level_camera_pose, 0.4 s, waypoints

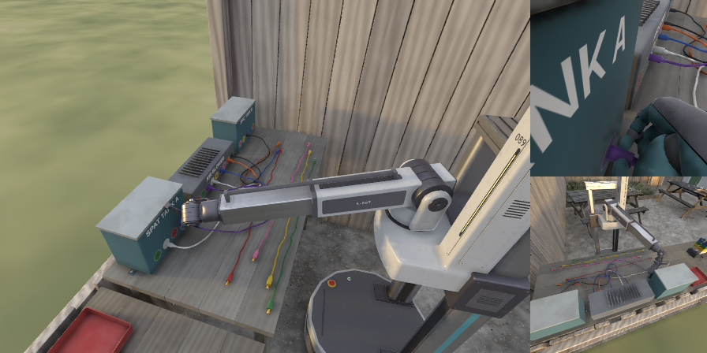R -314 859 759, -51 86 -1, 27 17 95, 0, tips 14 40 104, 18 63 103, 7 33 70, -8 29 64, -17 31 56. Base. Camera 902, 1 62 78, 100 -2 0
R422715440449586499527517595000t500500500i500500500m500500500r500500500l500500500 B500500500

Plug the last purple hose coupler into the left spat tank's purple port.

R422714440449586499527517595000t500498500i500501500
